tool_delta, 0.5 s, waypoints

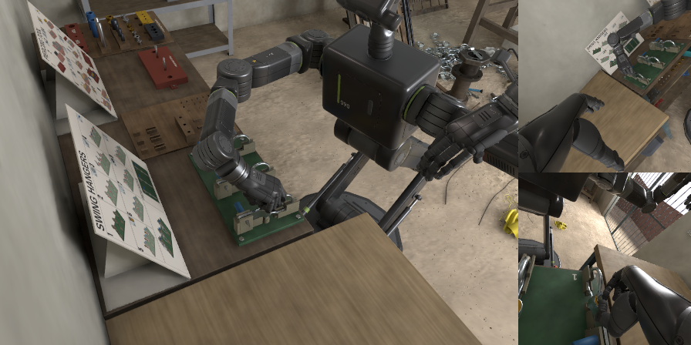R 36 799 675, 9 100 -1, 99 -9 -10, 2, tips 19 34 107, 18 57 108, 7 44 67, -9 40 60, -21 39 54. L 382 549 582, 0 100 0, 98 0 22, 96, tips 15 12 123, 21 -106 124, 4 -106 125, -13 -107 122, -28 -104 102. Base. Camera 861, 2 71 71, 100 -2 0

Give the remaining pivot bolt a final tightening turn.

R500499501500499517498t501519488i504482487m500500497r499500497l500501498 L500500500 B500500500
